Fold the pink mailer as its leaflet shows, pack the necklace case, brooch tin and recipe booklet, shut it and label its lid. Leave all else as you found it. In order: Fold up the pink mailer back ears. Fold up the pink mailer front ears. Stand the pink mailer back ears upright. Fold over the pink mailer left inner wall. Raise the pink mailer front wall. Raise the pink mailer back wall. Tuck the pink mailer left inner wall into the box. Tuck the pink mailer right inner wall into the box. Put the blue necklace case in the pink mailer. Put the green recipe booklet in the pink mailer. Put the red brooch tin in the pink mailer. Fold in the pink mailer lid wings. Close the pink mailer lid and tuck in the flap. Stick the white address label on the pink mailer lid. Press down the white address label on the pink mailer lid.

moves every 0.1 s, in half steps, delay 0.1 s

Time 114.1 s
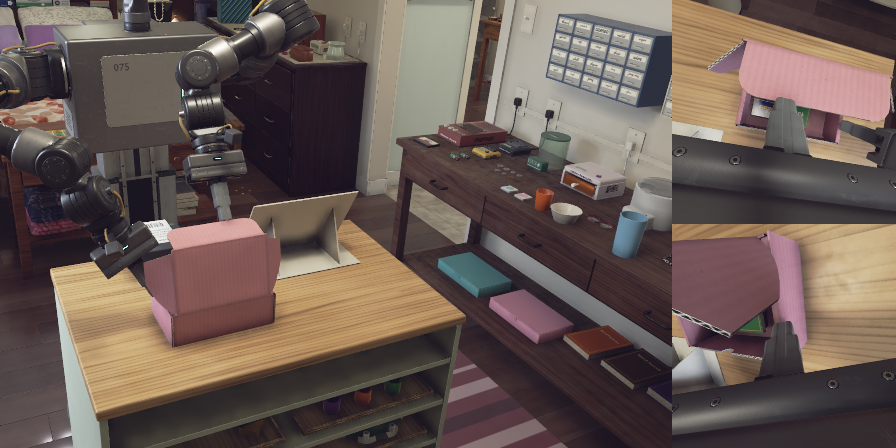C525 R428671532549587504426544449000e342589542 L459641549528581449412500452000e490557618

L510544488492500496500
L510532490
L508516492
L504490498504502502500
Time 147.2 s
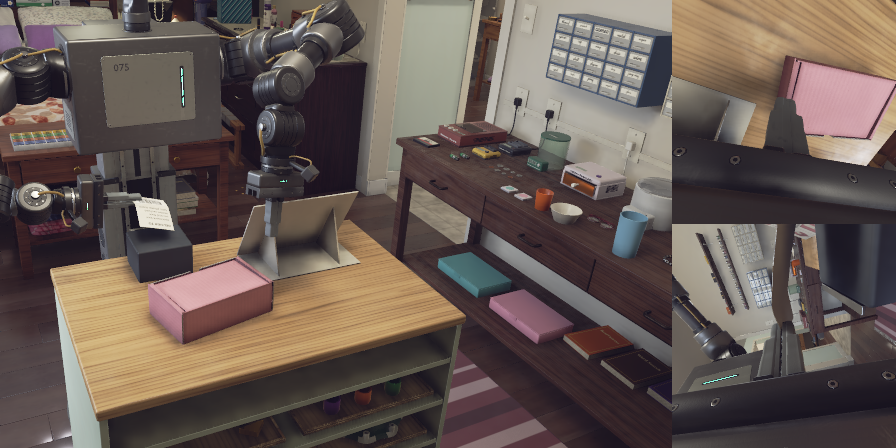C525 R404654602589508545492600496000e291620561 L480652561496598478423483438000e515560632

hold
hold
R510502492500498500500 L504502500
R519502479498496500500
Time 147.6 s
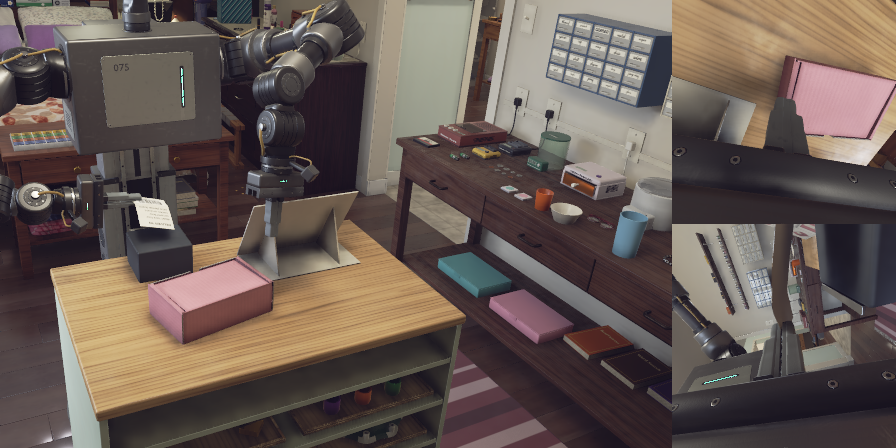C525 R405654602589508545493600496000e291620561 L480652561496598478424483438000e515560632

R531504461496494498500e492476498
R542504442494492496500
R549504426494488496500
R555502420492486496500
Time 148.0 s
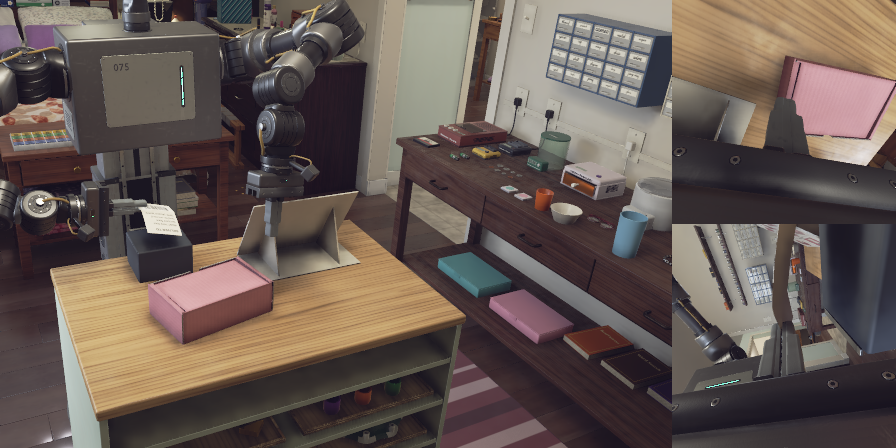C525 R412654591586508550495600492000e299618556 L480652561496598478424483438000e515560632

R557502416492488494500
R555502418492488494500
R555504418492488496500 L504502502
R555502418492488496500e547490480
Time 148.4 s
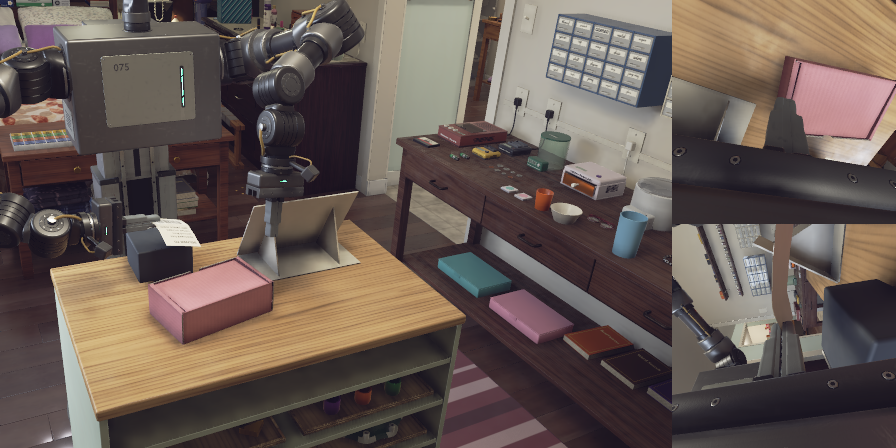C525 R422654573581508558500599486000e312618550 L480652561496598478423483438000e515560632

R557502416492488494500
R555504416492486494500
R553504420494488496500
R549504428494490496500 L502504500
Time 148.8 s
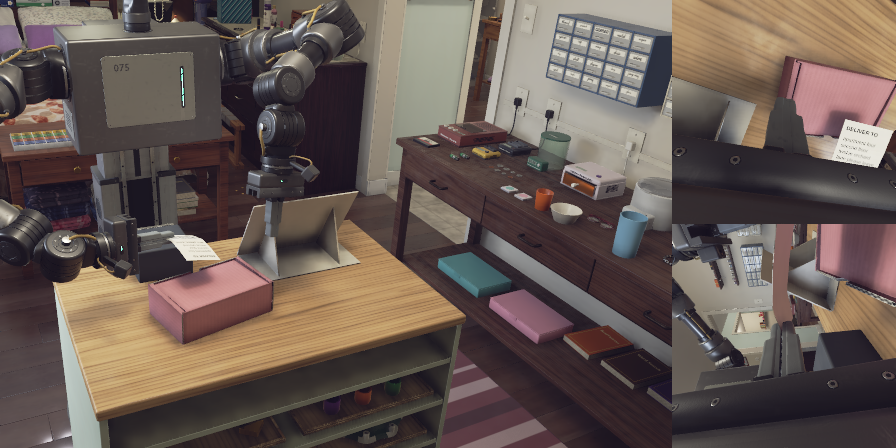C525 R432654558576508564505598482000e325617546 L480652561496598478423483438000e515560632

R538512447494492496500 L496506494
R525524467 L485510485
R513534486498498500500 L467516469502502498500e410502433
R504538496 L448522454502500496500
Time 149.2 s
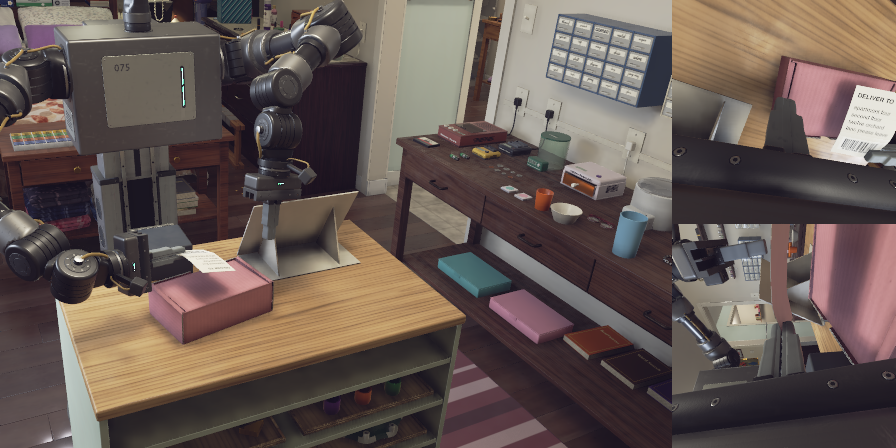C525 R438658547573509568508597479000e341619545 L477653558497598479423484438000e510561628

R500534498502500502500 L430528436502500494500
R502530502504500504500 L421534429502500494500
R504526502506502506500 L430540436502500496500
R504524502506502506500 L446546452500500496500
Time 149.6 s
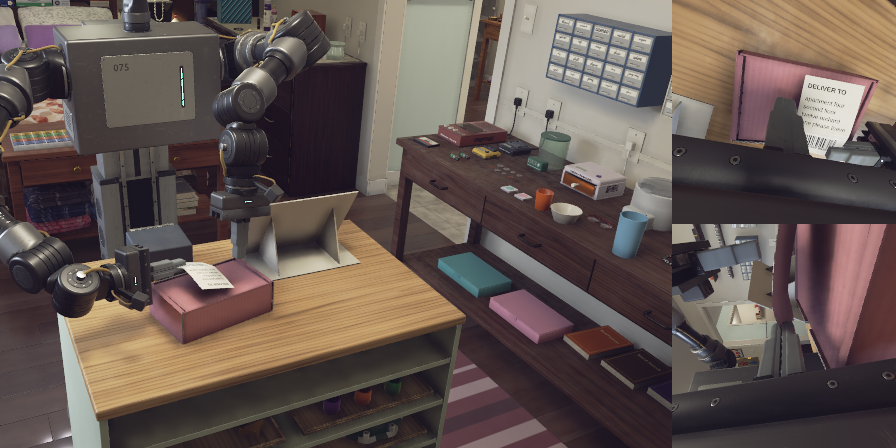C525 R438663547572509569506598481000e343622545 L463659546500598481423488438000e496565617

R504522502508500508500 L469550473500500498500
R504518504508500508500 L490550490e427554465
R502510502504500506500 L502542500
R504504502 L506530504
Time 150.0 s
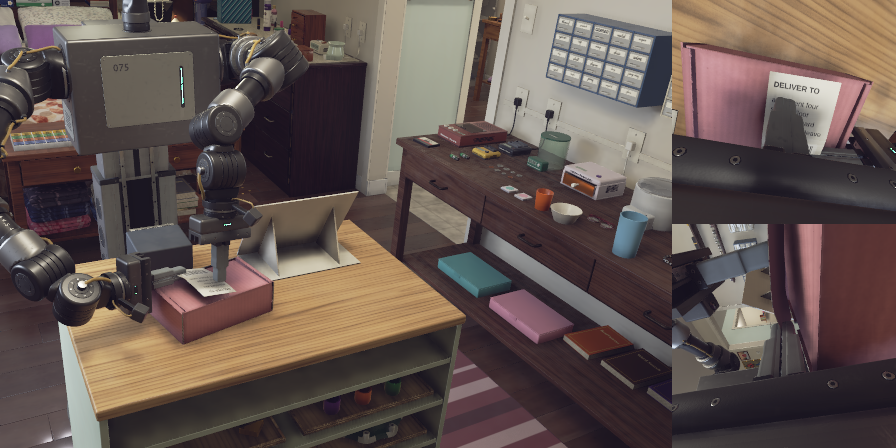C525 R438667547572508569502599486000e345624546 L457668540501598481423489438000e485575610

L504520504
R502500504502500500510 L504518504
R500500502506500504509
R502498500508500508500 L504514504
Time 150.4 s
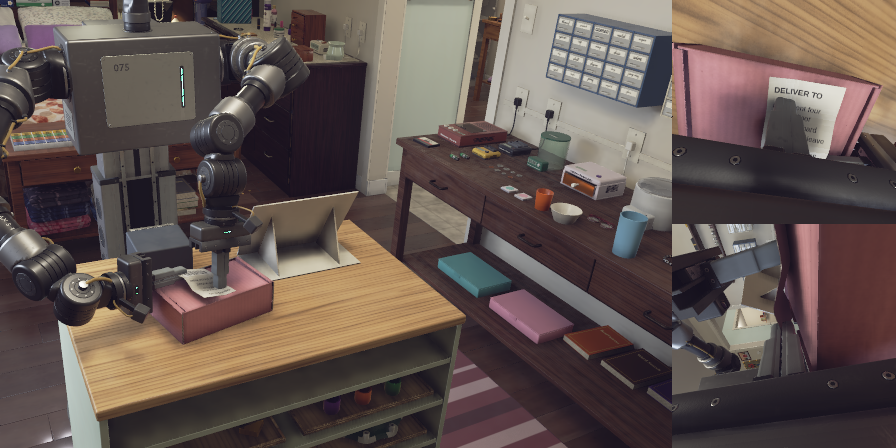C525 R438667547572508569501599487001e345625546 L457671540501598481423489438000e486578609

hold
hold
R502502500
hold
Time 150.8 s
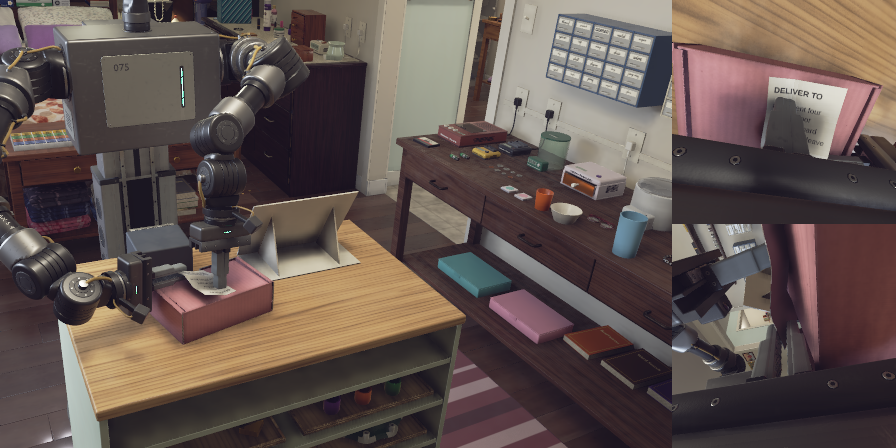C525 R438667547572509569498599490008e345624546 L457671540501598481423489438000e486578609

hold
hold
hold
R502502498
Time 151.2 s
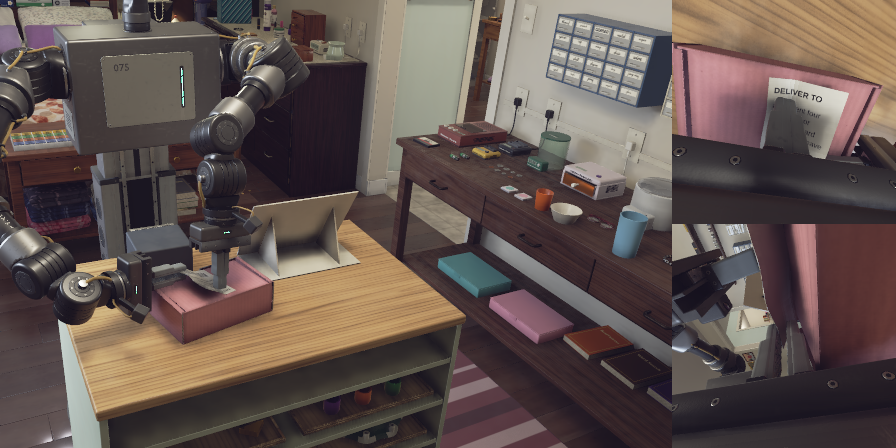C525 R438667547572509569498599490008e345624546 L457671540501598481423489438000e486578609

R500502498
hold
R502502500
hold
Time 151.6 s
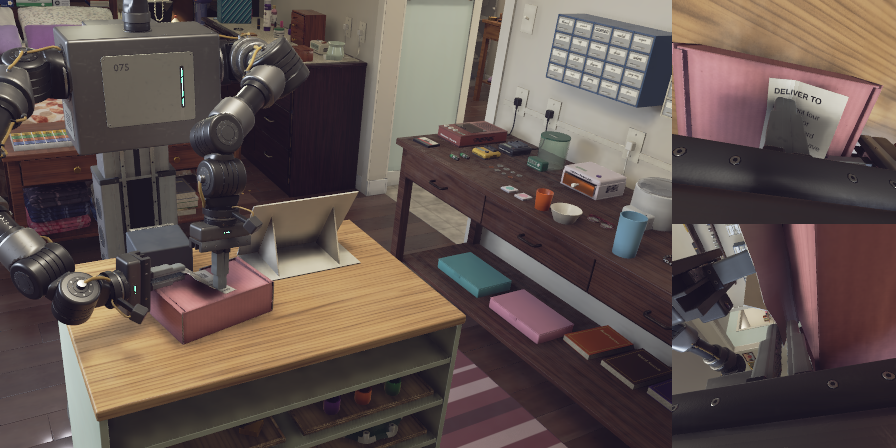C525 R438667547572509569498599490008e344624546 L457671540501598481423489438000e486578609

hold
R496502494
R488502486 L504510504
R477498475 L504500502
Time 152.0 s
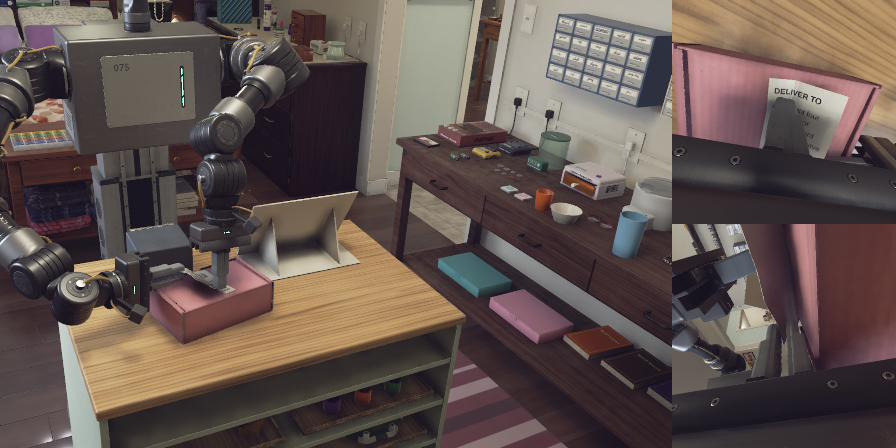C525 R436666546572509569498599490008e344624546 L457671540501598481423489438000e486578609

R469490469 L500488498
R454474458 L489482476
R444456452500500500540 L479486459e379532466
R438436448500500500540 L475500463e373546467
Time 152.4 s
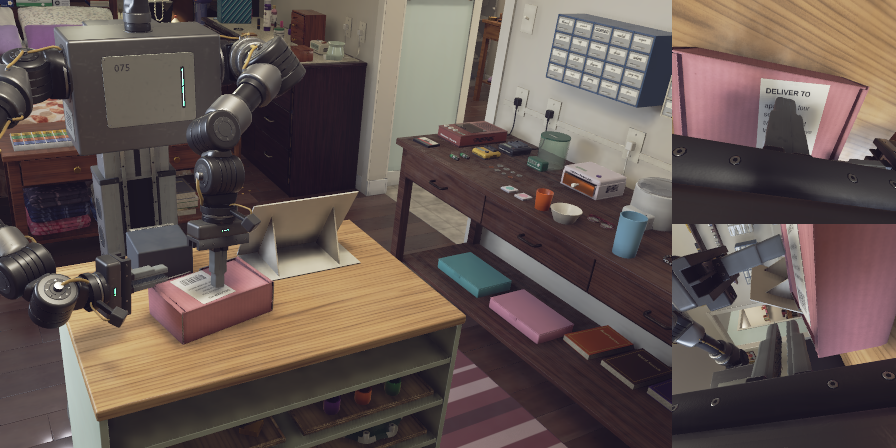C525 R429663539572509569498599490008e340622545 L455668536501598481423489438000e483577609

R438426448500500500540 L481510477502500500500
R450430458500498500535 L496516492
R465442471 L504520504
R479458483 L508522510
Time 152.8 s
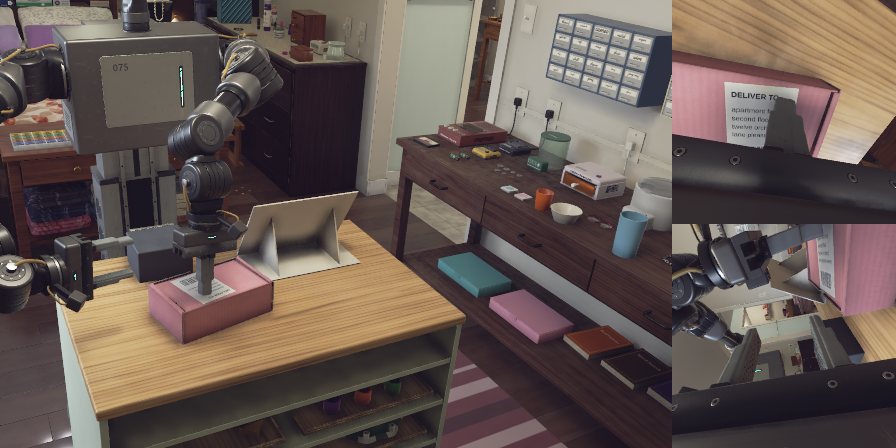C525 R417649528572509569498599490060e333613544 L451669530501598482423489438000e473583605

R488474490 L508520512
R496490496 L504502512
R500498500 L501488516
L477486539
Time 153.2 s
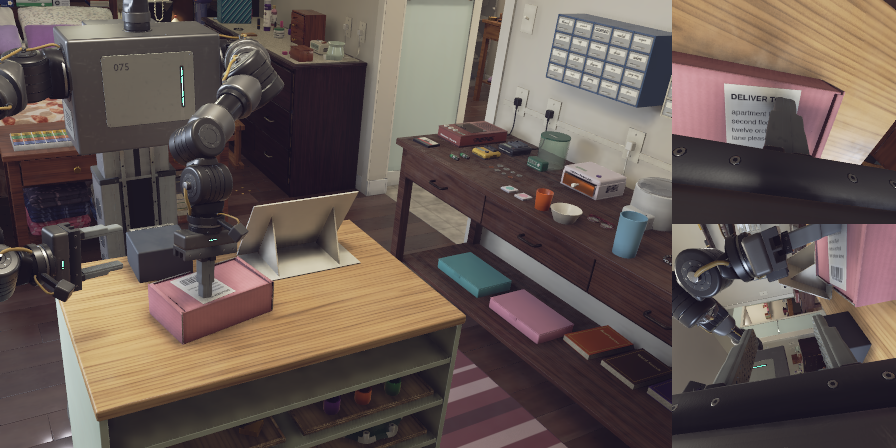C525 R414644526572509569498599490060e331609544 L451669531501598481423489438000e473583606

L454490566
L445498574500500500500
L452502564
R502502502 L469510541
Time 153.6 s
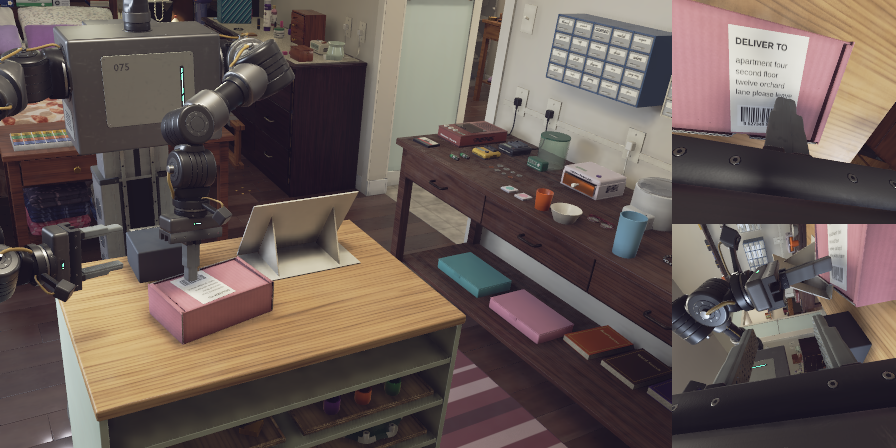C525 R414643526571509569498599490060e331609544 L440667543501598481423489438000e479578608

L487518522
L498522510
L504522506500500500500
L506520504
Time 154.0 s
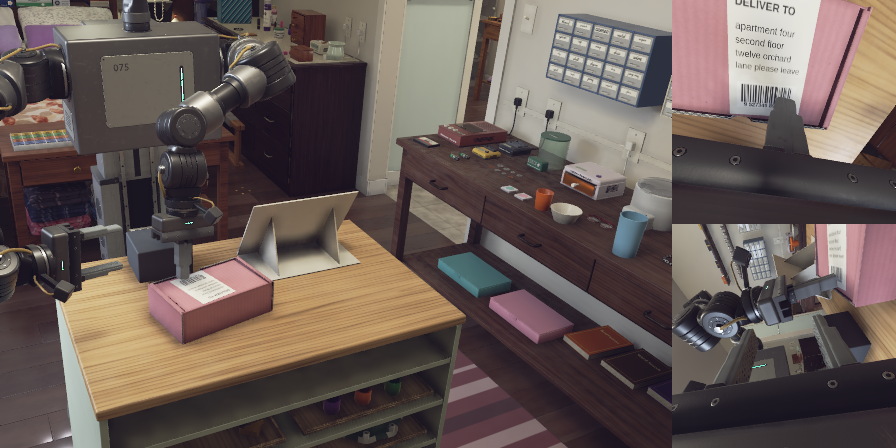C525 R414644526571509569498599490060e331609544 L438670545501598481423489437000e479579607

L504516504
L504498504
L510484510
L533480527
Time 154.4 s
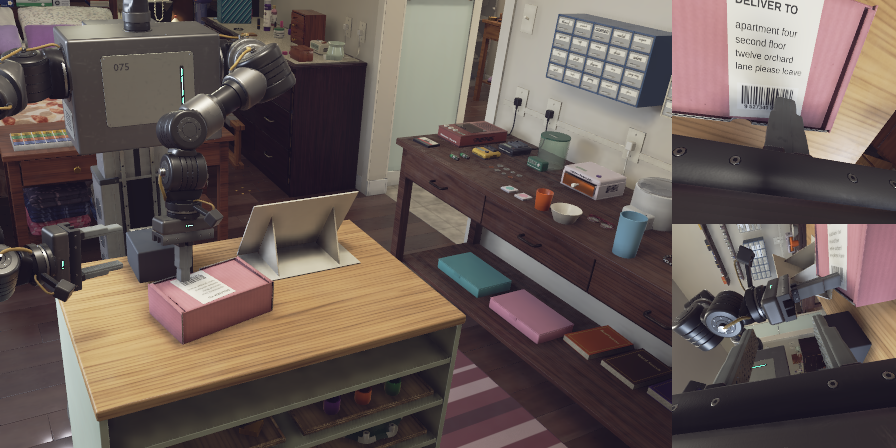C525 R414644526571509569498599490060e331609544 L439670546501598481423489438000e480579608

L554486544
L549498540
L533510525
L514518509
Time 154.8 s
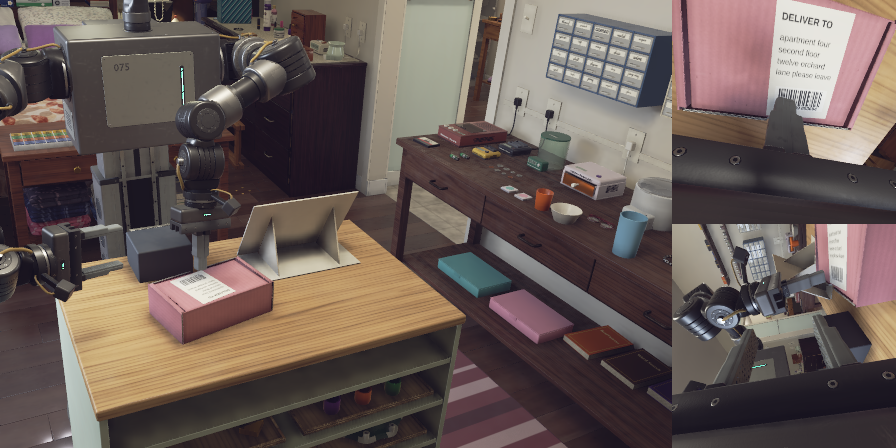C525 R414643526571509569498599490060e331609544 L446668552501598481423488437000e489577611

L504522504
L502522502e441510478
L504518504e439506478
L504504504
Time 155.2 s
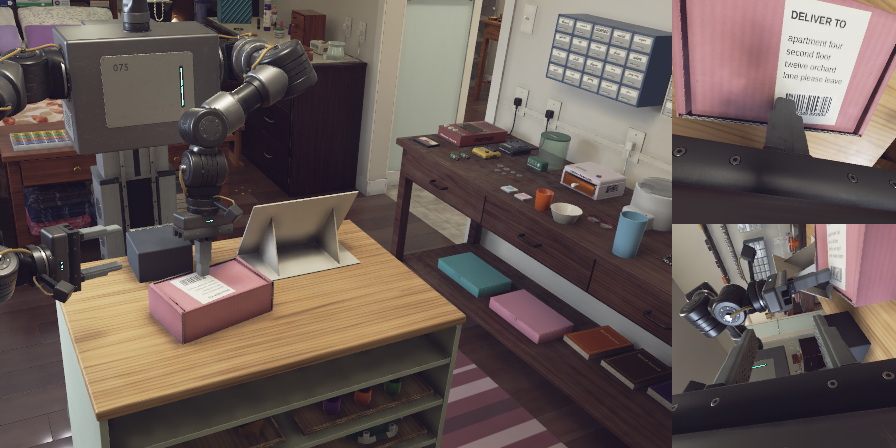C525 R414644526572509569498599490060e331609544 L447672553501598481423489437000e490579611

L506490504
L508466504
L514442505500500500540
L541434519498500502540
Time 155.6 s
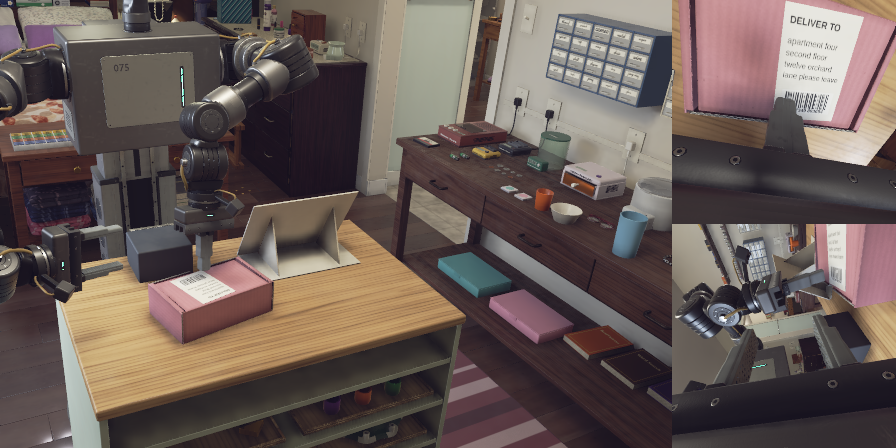C525 R414644526571509569498599490060e331609544 L447667553501598481423489438000e491576612

L571436531498500504540
L595442539498500504540
L604448540500502504532
L604452540500502504500e531456539
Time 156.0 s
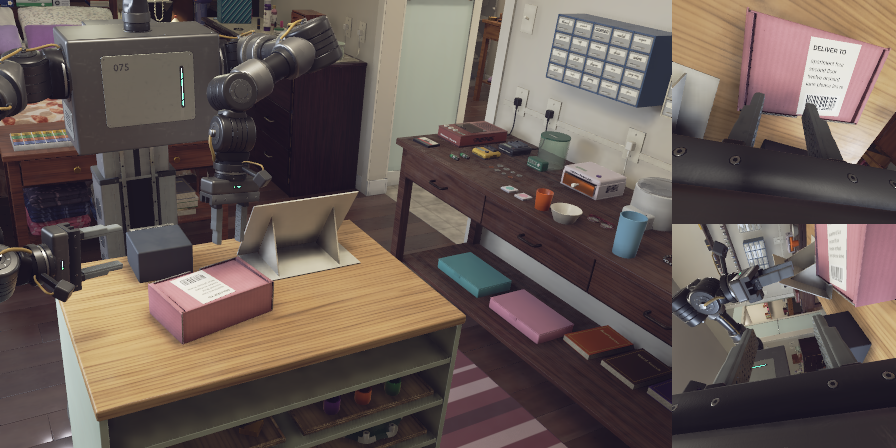C525 R414644526571509569498599490060e331609544 L464652560499598479423486438056e508566624

L597452539500500504500
L583458535498500502500
L567466528498500502500
L547480518500500502500
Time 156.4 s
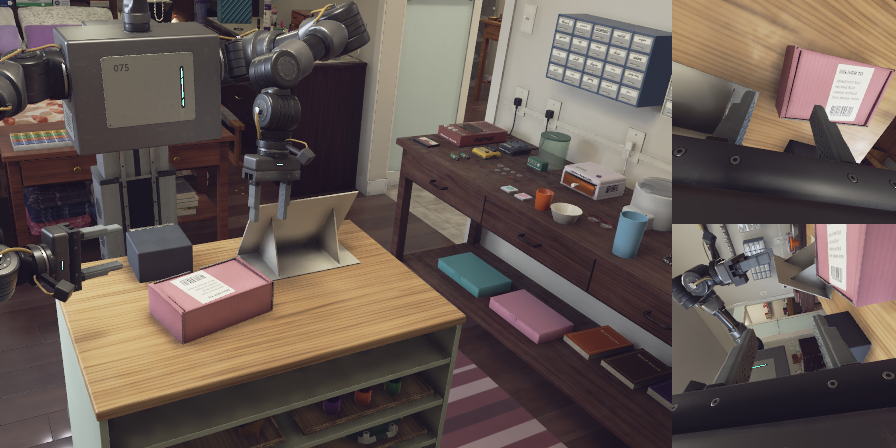C525 R414644526571509569498599490060e330609544 L481643567496598478423483438060e521560637

L530488511
L516496505
hold
hold
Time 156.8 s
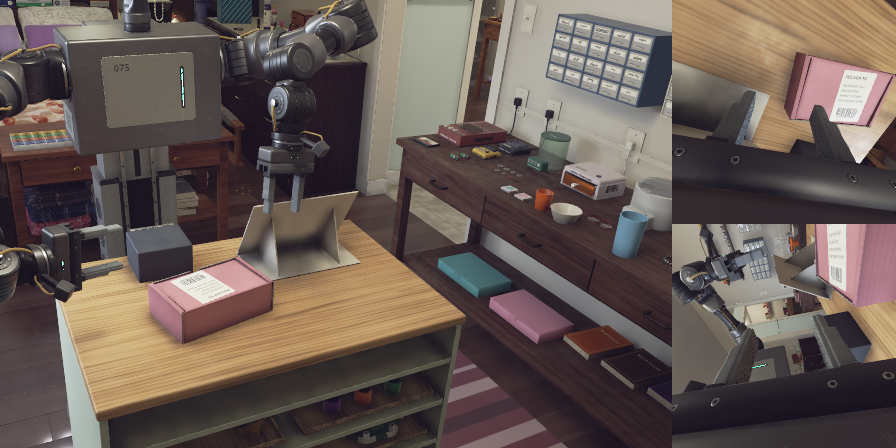C525 R414644526571509569498599490060e330609544 L485641568496598479423483438060e523560640

hold
hold
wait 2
R502500506
hold
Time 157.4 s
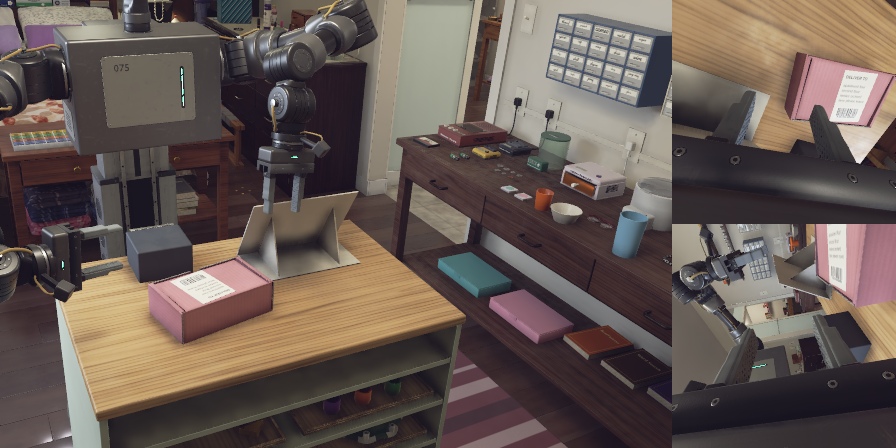C525 R414644526571509569498599490060e330609544 L485641568496598479423483438060e523560640

R504500504
hold
hold
hold
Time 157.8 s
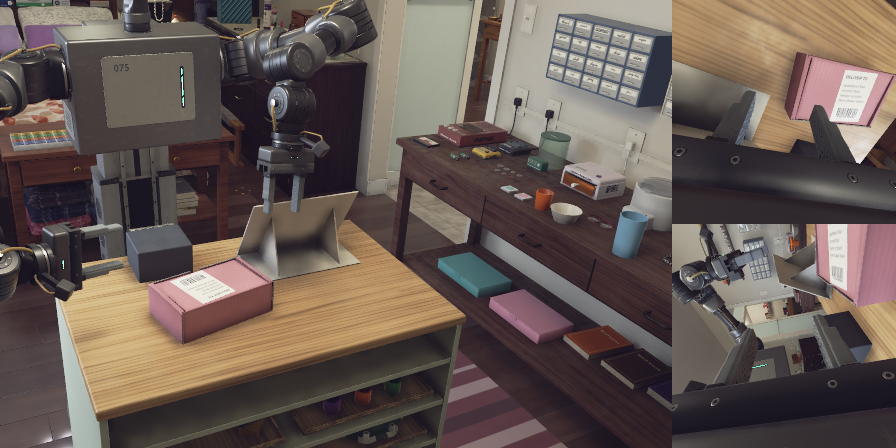C525 R414643526571509569498599490060e330609544 L485641568496598479423483438060e523560640

hold
hold
hold
hold
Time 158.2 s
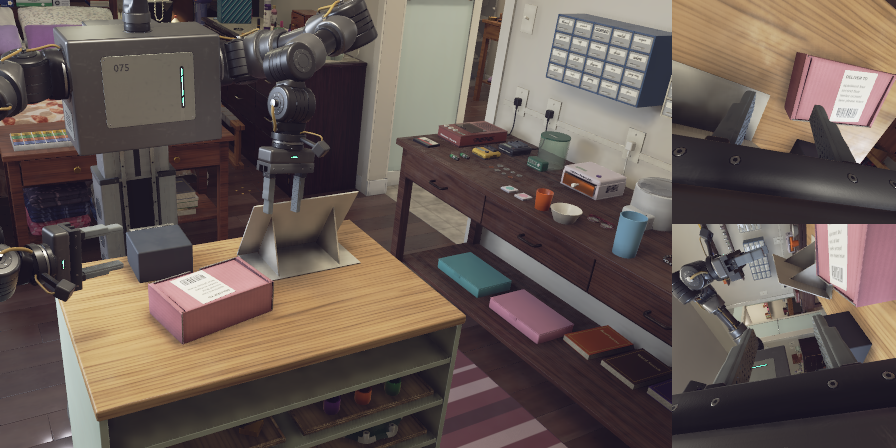C525 R414644526571509569498599490060e330609544 L485641568496598479423483438060e523560640

hold
hold
hold
hold
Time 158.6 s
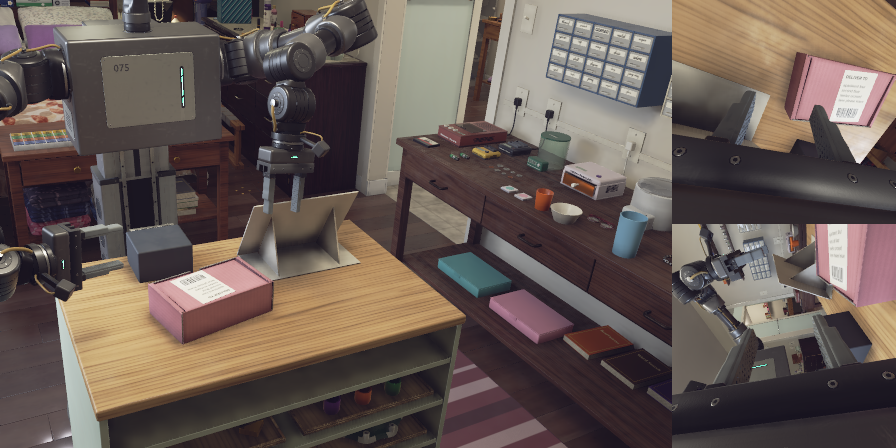C525 R414644526571509569498599490060e330609544 L485641568496598479423483438060e523560640

done
